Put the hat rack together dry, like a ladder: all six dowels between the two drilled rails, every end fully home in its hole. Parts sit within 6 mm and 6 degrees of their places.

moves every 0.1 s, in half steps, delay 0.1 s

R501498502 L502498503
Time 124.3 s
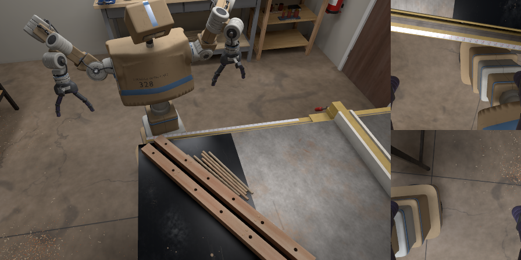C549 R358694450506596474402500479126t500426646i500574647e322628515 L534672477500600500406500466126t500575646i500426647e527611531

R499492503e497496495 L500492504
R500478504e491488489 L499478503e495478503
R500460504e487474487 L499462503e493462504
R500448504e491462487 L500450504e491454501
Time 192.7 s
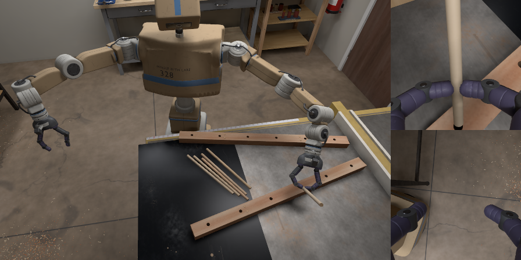C549 R344711414514596474403509478066t500459646i500541647e358653480 L602725366478568430404499529004t500512629i500491630e599674467

hold
hold
L496498505
hold
hold
L499496506
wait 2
L499498506
L499500506500502500500
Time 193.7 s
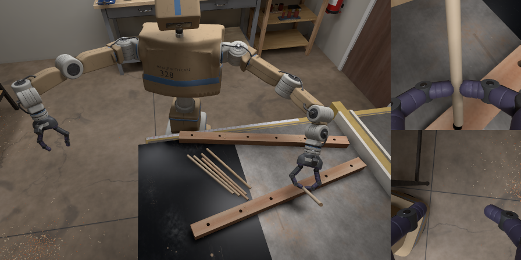C549 R344711414514596474403509478066t500459646i500541647e358653480 L602725366478568430404499529004t500512629i500491630e599674467

hold
hold
hold
L498500508
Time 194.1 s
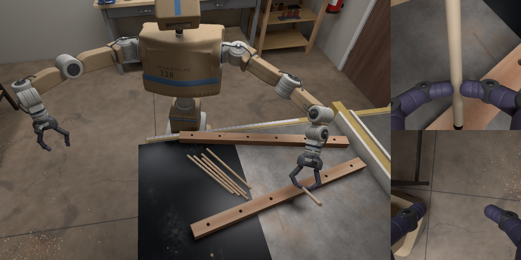C549 R344711414514596474403509478066t500459646i500541647e358653480 L602726366477568430405499530004t500512629i500491630e599674467

L498502508498498501500
hold
hold
hold
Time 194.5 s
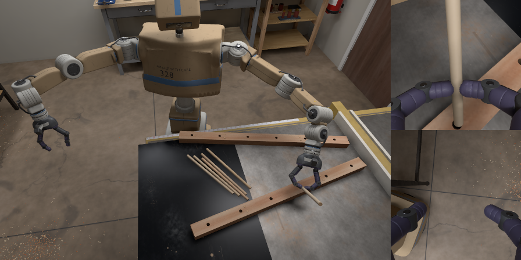C549 R344711414514596474403509478066t500459646i500541647e358653480 L602726367477567429404499530004t500512629i500491630e600675468

L499500506
L499502506501500497500
L500502504
hold
L498496504
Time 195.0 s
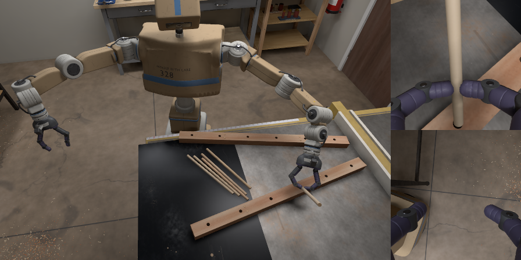C549 R344711414514596474403509478066t500459646i500541647e358653480 L603727367478568430404500530004t500512629i500491630e600675468

hold
hold
L497498507
L497500507499502503500
hold
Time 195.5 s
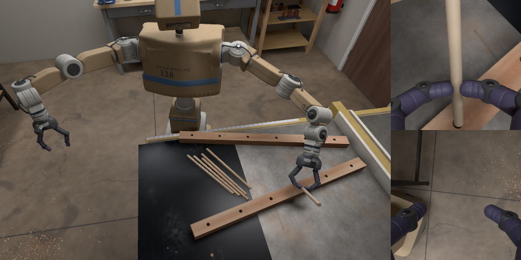C549 R344711414514596474403509478066t500459646i500541647e358653480 L602727367478568430405500530004t500512629i500491630e600675468

hold
hold
L498492504
L498488504
L498480504
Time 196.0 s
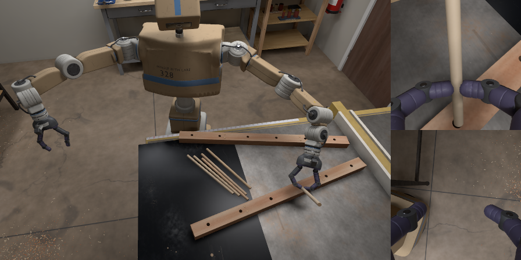C549 R344711414514596474403509478066t500459646i500541647e358653480 L602727367477567430405499530004t500512629i500491630e599675468

L498476504
L499478506
L499484506
hold
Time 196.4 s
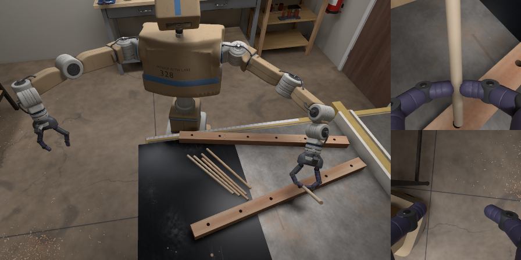C549 R344711414514596474403509478066t500459646i500541647e358653480 L602724367477567430405499530004t500512629i500491630e600673468

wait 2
L498496504
L496496505
L492492505497500499500
L488488508496500500500
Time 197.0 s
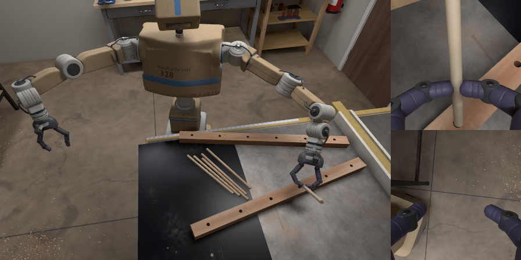C549 R344711414514596474403509478066t500459646i500541647e358653480 L602723367477567430405499530004t500512629i500491630e600673468

L482480509492500503500
L478476510489498502500
L478478510489498502500
L484484508492500503500
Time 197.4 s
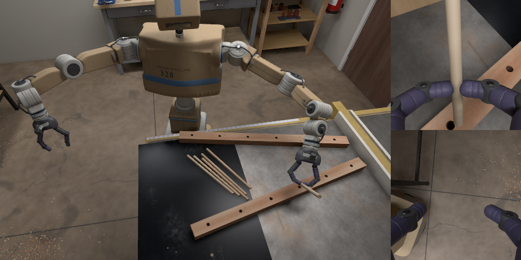C549 R344711414514596474403509478066t500459646i500541647e358653480 L599720368477564426405500530004t500511629i500491630e604676473

L492490505
hold
hold
hold
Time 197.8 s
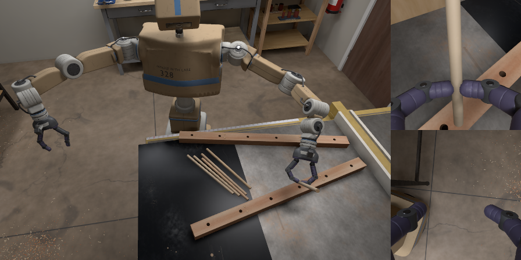C549 R344711414514596474403509478066t500459646i500541647e358653480 L597718369476561424405500530004t500512629i500491630e606677476

hold
L506500501502500499500
L514506500504500500500
L521510499506500498500
L522512498508500497500
L514510500
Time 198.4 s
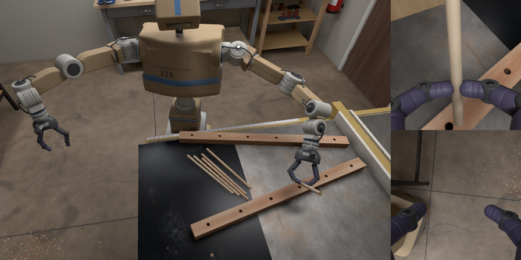C549 R344711414514596474403509478066t500459646i500541647e358653480 L600720368476563426405499530004t500511629i500491630e604676473

L508510502
L503512505502500499500
L499510503
L497508499
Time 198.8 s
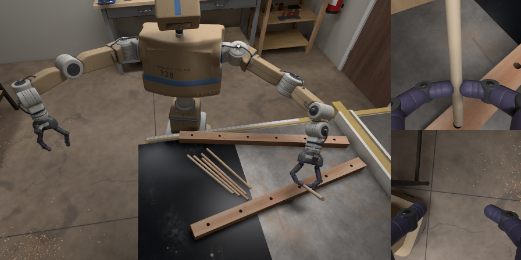C549 R344711414514596474403509478066t500459646i500541647e358653480 L602722367477565428405499530004t500511629i500491630e601675470

L496506498
L497506499
L498504504
hold
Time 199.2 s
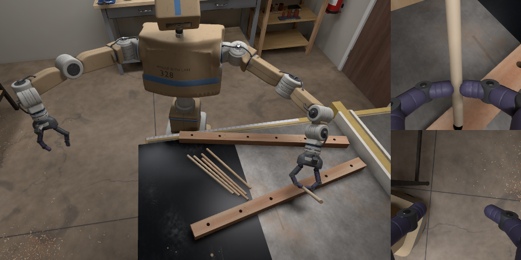C549 R344711414514596474403509478066t500459646i500541647e358653480 L602725366476565428405499530004t500512629i500491630e600675469

hold
hold
L499500506
L499502506497500499500
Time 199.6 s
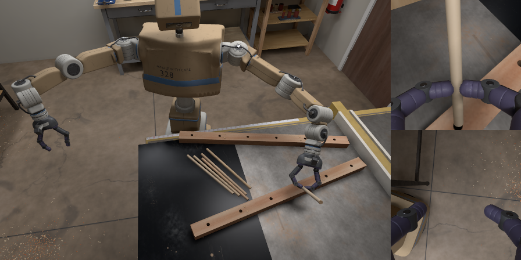C549 R344711414514596474403509478066t500459646i500541647e358653480 L602725367477565428405499530004t500512629i500491630e600676469

L499502506
L499498506
hold
hold
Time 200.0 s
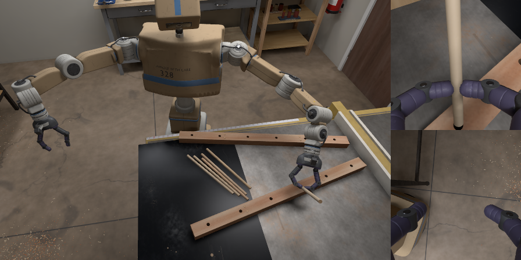C549 R344711414514596474403509478066t500459646i500541647e358653480 L602726367477565427405500530004t500512629i500491630e601677470

L498498504
L498500504
L498500504502500499500
hold
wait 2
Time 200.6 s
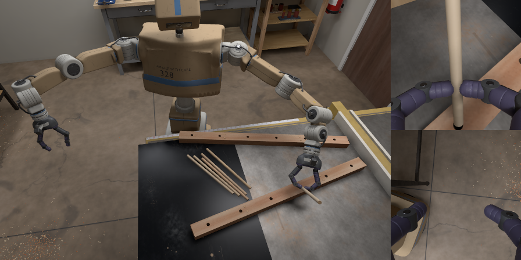C549 R344711414514596474403509478066t500459646i500541647e358653480 L602727367477565428405500530004t500512629i500491630e600677469

L500500507498500501500
L501502509
hold
hold
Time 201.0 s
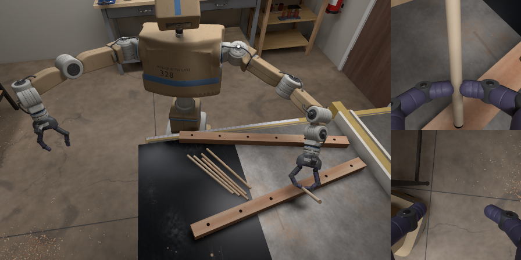C549 R344711414514596474403509478066t500459646i500541647e358653480 L603727367477565428405500530004t500512629i500491630e601677470

hold
L496500505
L496502505501500502500
hold
hold
